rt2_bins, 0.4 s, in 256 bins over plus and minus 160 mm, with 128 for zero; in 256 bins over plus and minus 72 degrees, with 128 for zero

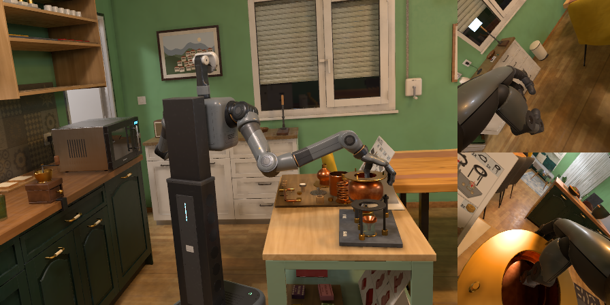R 107 -819 952, 2 -7 -100, 39 -92 8, 62, tips 17 8 123, 27 86 124, 6 86 125, -16 86 121. L 521 350 1056, 0 0 -100, -100 9 0, 17, tips 17 -23 108, 26 -69 109, 6 -44 75, -13 -40 67. Base. Camera -1621 -1286 1464, 80 56 -20, 56 -83 -8

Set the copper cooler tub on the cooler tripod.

0 128 128 185 128 128 128 91 128 128 128 128 128 128 128 128 128 128 128 128 128 128 128 128 128 128 210 128 128 128 128 128 128 128 128 128 128 128 128 128 128 128
